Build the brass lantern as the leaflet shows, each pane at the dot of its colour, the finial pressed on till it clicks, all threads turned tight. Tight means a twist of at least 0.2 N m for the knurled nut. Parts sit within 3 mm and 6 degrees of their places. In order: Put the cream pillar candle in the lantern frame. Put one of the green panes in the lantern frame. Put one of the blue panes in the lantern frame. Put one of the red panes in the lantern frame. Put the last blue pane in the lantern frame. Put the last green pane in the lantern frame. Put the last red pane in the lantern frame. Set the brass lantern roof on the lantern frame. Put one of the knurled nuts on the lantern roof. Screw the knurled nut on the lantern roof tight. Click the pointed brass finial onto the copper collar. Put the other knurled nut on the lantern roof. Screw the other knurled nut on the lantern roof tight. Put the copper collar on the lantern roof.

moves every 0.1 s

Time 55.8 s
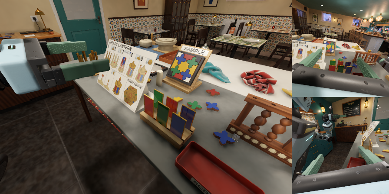C538 R560557260409507540539490591110e632532168 L474522313579507561560508421110e393585282 E506537

hold
R500498500e500496501 L500497500
R500492500e500488501 L500492499e497490499
R500485500e500483500 L500485499e495483497
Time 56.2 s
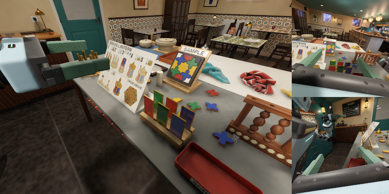C538 R560556261409507540539490591110e632532168 L474522313579507561560508421110e392585282 E506537

R500479499501500500500e500481499 L499478499501500500500e496477497
R500474500e500480498 L500473499e497472499
R500475500e500481498 L500475500e498473499
R500477500e501482498 L500476500e498476498
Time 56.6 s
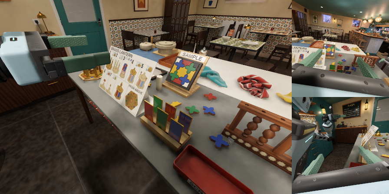C538 R560555263409506540539489591110e633533170 L474520316579507561560509421110e391583284 E506537

R500479500e501482499 L500479500e498478496
R500478500e501481499 L500478499e498478496
R500479500e502481500 L500479499e498479495
R500479500e502481500 L500479500e498479494
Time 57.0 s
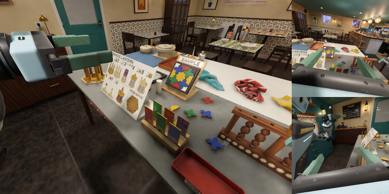C538 R561555267409506540539489591110e634535173 L475520318579507561560509421110e391583286 E506537

R500480500e502480500 L500480501e498479493
R500480500e502480501 L500481501e498479492
R500484500e503481502 L500485501e497482489
R500491501499500500500e503485503 L500492502e497488488
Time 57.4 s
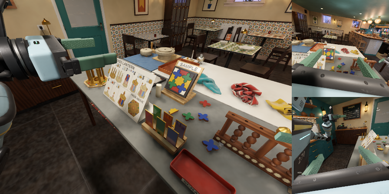C538 R561558272409506540539489591110e636537179 L475524324579507561560509421110e391585287 E506537

R500499501e502493503 L500500502499500500500e498497492
hold
L500500500
hold
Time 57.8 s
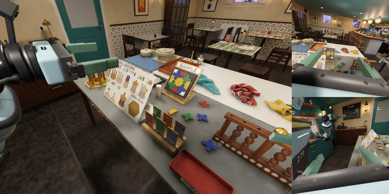C538 R562560273409507540539490591110e637537180 L475526325579507561560508421110e390586286 E506537

hold
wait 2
R499500499499499500500
R498500498498498500500
R497500498497496500500
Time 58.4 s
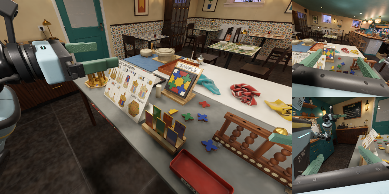C538 R561560272408507538538491592110e637537181 L475526325579507561560508421110e390586286 E506537

R496500497497495500500e503506504
R496500496496495500500e502508505
R496501495494494499500e502507507
R495502495493493498500e503507509
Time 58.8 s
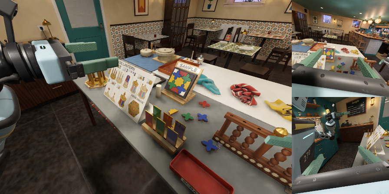C538 R559560270405510530530497595110e638539183 L475525325579507561560508421110e390586286 E506537

R495503495493493497500e503507511
R496505494492492496500e504508510
R497507494490492495500e504508511
R497508495489493493500e503508515
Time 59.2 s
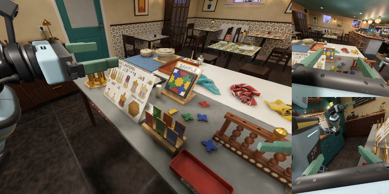C538 R558563268403519517519509598110e640543188 L475526325579507561560508421110e390586286 E506537

R498509497489493492500e504508515
R500511498488494490500e504508516
R502512499487496488500e503508517
R504512501487498486500e503507518
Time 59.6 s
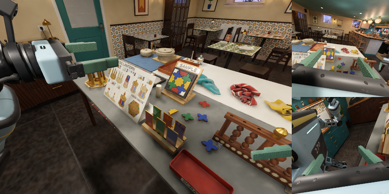C538 R558568267406535503513525596110e641546195 L475526325579507561560508421110e390586286 E506537

R505514504487500485500
R507514507487502483500
R510513510487504482500
R512512513488507481500
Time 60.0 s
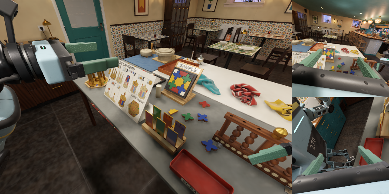C538 R561574270418557496523540589110e642549204 L475526325579507561560508421110e390586286 E506537

R514511516490510480500
R515509518491513480500
R517506521492515481500
R518503523494518481500
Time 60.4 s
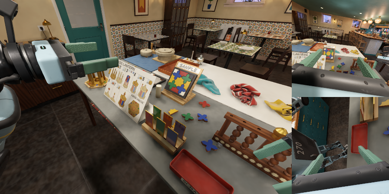C538 R568578278438578499551541575110e642550214 L475526325579507561560508421110e390586286 E506537

R518500525495520482500e497494522
R518498526497522483500e497494520
R518495526499522484500
R518493526500523486500
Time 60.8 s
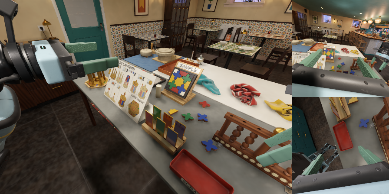C538 R577577289462592511581527551110e641548223 L475526325579507561560508421110e390586286 E506537

R517491525501524488500
R516489524503524489500
R515487522504523491500
R514486520505522492500
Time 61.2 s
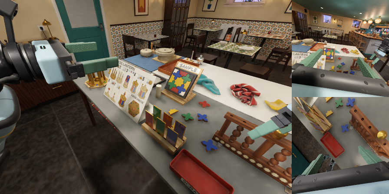C538 R584572299484596524598511519110e639546231 L475526325579507561560508421110e390586286 E506537

R513485519506521493500
R511485517506519495500
R510485515506517496500
R509486513505515496500
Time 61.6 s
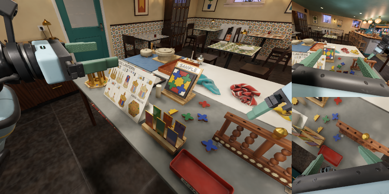C538 R590566307501594534599502489110e637544236 L475526325579507561560508421110e390586286 E506537

R507488510505513497500
R505490508505511498500
R505491506504508499500
R504494504503505499500
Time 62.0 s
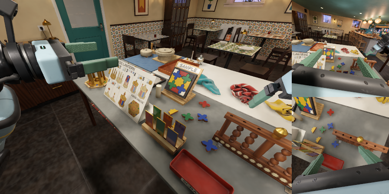C538 R593561311511591539596500472110e636542239 L475526325579507561560508421110e390586286 E506537

R502497503502503499500
hold
hold
hold
E497504
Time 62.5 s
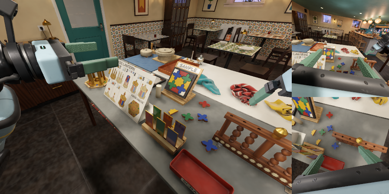C538 R593560312513591541595500470110e636542239 L475526325579507561560508421110e390586286 E506537

E488520
E477537
E473543
E480532
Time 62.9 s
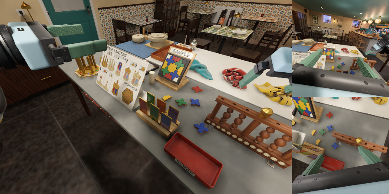C545 R586557319510591541597500477110e634539251 L468523324574507566566508425110e386583279 E502544

hold
hold
hold
hold
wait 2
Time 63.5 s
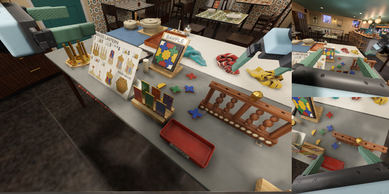C548 R583556323508591542598500481110e633538256 L465521324572507569569508428110e384581275 E500547

L497508506494495502496
L492518510488489504487
L480527509483485505500
L468534505479482505491
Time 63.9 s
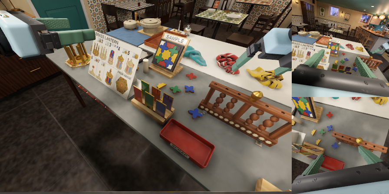C548 R583556323508591542598500481110e633538256 L460529327561523576578501437097e382578276 E500547

L462537502478481505500
L462538501477481505490
L463539501477481505500
L463538500477480506491e485485491
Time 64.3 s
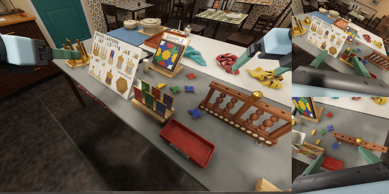C548 R583556323508591542598500481110e633538256 L444545328535553577593491464078e376574271 E500547

L462538499477481506500e479475486
L462536498478481505491e478470484
L462537498477481505500e482471486
R500499500 L464535497478481505495e487475490
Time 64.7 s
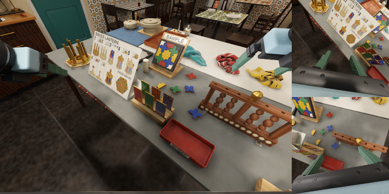C548 R583556323508591542598500481110e633538256 L427562328508580560600493496060e367562265 E500547

L470529497481484504500e492482494
L478522497486488503500e497489498
L488511499492493502500e498494500
L496504499e499499500
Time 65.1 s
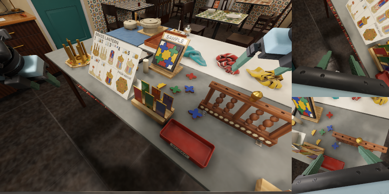C548 R583556323508591542598500481110e633538256 L417572327494591542599500515055e365556264 E500547

hold
hold
hold
B504503501
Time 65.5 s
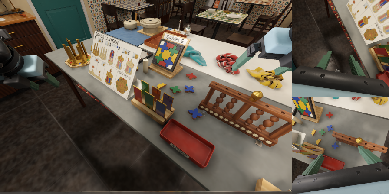C548 R583556323508591542598500481110e633537256 L417572327493591541599500515055e364557264 E500547

B511508502
B519513503
B526519504
B532524506
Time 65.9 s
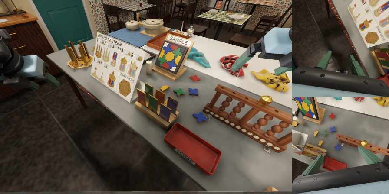C548 R583556323508590542598500481110e632538259 L417572327493591542599500515055e363557266 E500547

B537527507
B542530507
B545533508
B547535509
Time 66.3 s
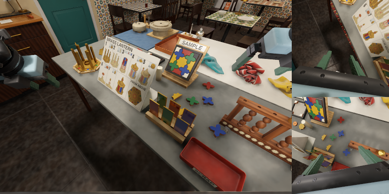C548 R583556323508591542598500481110e633538256 L417572327493591542599500515055e364557264 E500547

B549536509
B549536508
B547535508
B544533508
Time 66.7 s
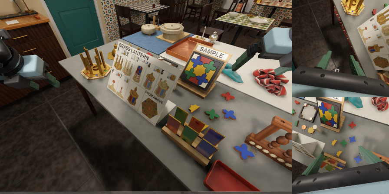C548 R583556323508591542598500481110e633537256 L417572327493591541599500515055e365557263 E500547

B540529508
B536526507
B531522505
B524518504
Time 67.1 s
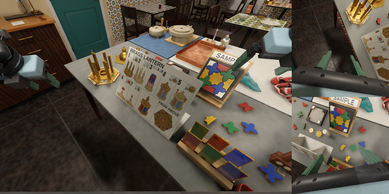C548 R583556323508591541598500481110e633537256 L417572327494591541599500515055e365556263 E500547

L501499499 B517513503
B510507502
hold
hold
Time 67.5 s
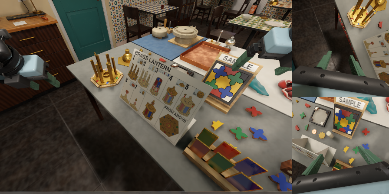C548 R583556323508591541598500481110e634537256 L417572327494591541599500515055e365556263 E500547

hold
hold
hold
hold
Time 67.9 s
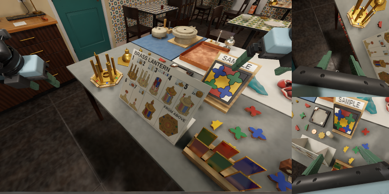C548 R583556323508591542598500481110e633538256 L417572327493591541599500515055e365557264 E500547

hold
R503510511499496500495
R506522524498491500486
R508533535496486500500
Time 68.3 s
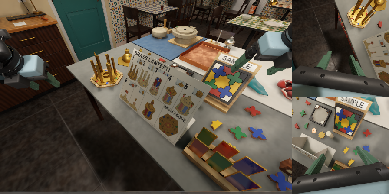C548 R584560328505591540599500487096e633540257 L417572327493591542599500515055e365557264 E500547

R509539542496483500490
R503544543496482499500
R495547542496482499491
R483546537496482499500
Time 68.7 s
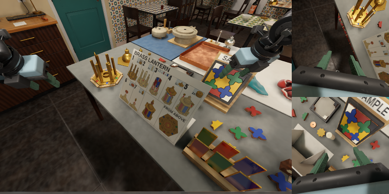C548 R586579347495594533599500514077e628547265 L417572327493591541599500515055e365557264 E500547

R474546532497482499491e475514529
R466546528497482498500e471514529
R463543523497483498496e468515528
R468534518498487499500
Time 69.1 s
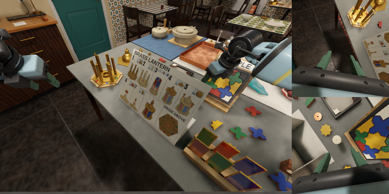C548 R573599359489596525592500540064e616553278 L417572327493591542599500515055e365557264 E500547

R478524512498491499500
R489512506
hold
hold
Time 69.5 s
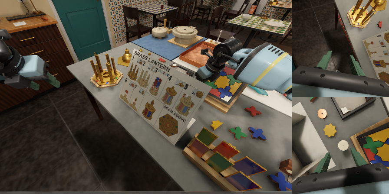C548 R567606363488597522588500547064e610556283 L417572327493591541599500515055e365557264 E500547

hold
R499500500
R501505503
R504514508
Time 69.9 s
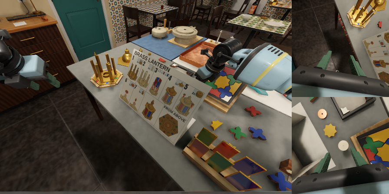C548 R567607363488597523588500547064e610556283 L417572327493591541599500515055e365557264 E500547

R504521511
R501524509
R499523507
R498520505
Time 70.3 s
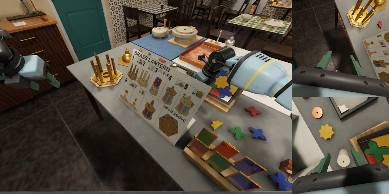C548 R568617367488597522588500547064e606560285 L417572327493591541599500515055e365557264 E500547

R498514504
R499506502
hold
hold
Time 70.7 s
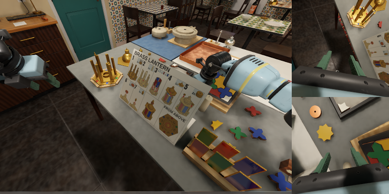C548 R568621368488597523588500547064e604562285 L417572327493591541599500515055e365557264 E500547

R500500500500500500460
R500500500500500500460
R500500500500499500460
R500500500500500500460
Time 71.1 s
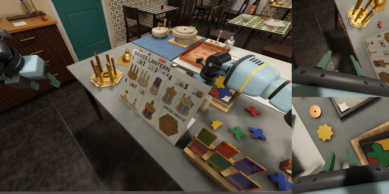C548 R568621368488597523588500548027e604562285 L417572327493591541599500515055e365557264 E500547

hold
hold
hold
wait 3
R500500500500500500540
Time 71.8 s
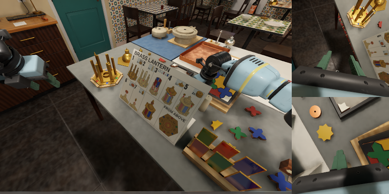C548 R567621368488597523588500547000e604562285 L417572327493591541599500515055e365557264 E500547

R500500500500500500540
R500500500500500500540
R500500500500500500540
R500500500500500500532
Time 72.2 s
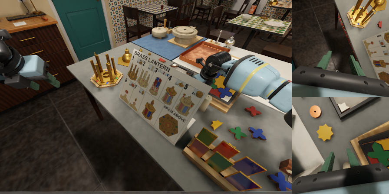C548 R567621368488597523588500547046e604562285 L417572327493591541599500515055e365557264 E500547

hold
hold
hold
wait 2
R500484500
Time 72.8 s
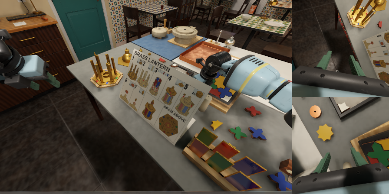C548 R567621368488597523588500547064e604562285 L417572327493591541599500515055e365557264 E500547

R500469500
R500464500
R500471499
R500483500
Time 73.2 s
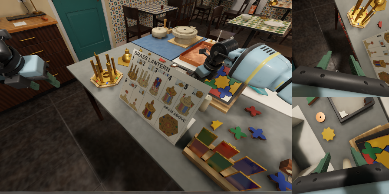C548 R568607368488597523588500547064e606556286 L417572327493591542599500515055e365557264 E500547

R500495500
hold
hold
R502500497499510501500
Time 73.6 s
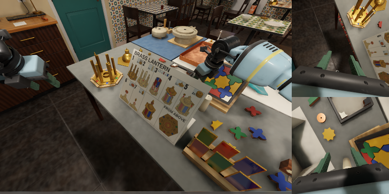C548 R568606368488597523589500545064e606556286 L417572327493591541599500515055e365557264 E500547

R504500494498521502500
R506500492498527502500
R507500492498530501500
R507501491497532502500
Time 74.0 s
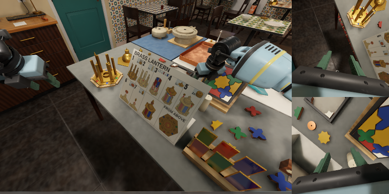C548 R570606365496597523600503504064e608556284 L417572327493591541599500515055e365557264 E500547

R507501490497533502500
R507500490497532502500
R506500490497532502500e501497500
R506500490497533502500e501497500
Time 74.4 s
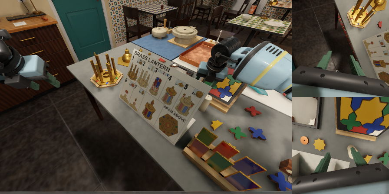C548 R573606360504598519589505456064e609556283 L417572327493591542599500515055e365557264 E500547

R506500490497532502500
R506501490497532502500
R506500490497532502500
R506500489496532502500
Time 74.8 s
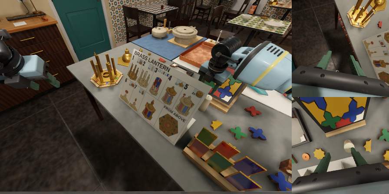C548 R576606355508599512557505418064e610556283 L417572327493591541599500515055e365557264 E500547

R505500489497533502500
R505500490497533502500
R505500490497532502500
R504501491497527501500
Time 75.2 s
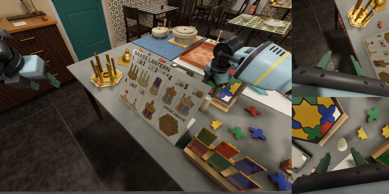C548 R578606351509600503512502401064e610557282 L417572327493591541599500515055e365557264 E500547

R503501493498520501500
R502500496499512501500
hold
hold
hold
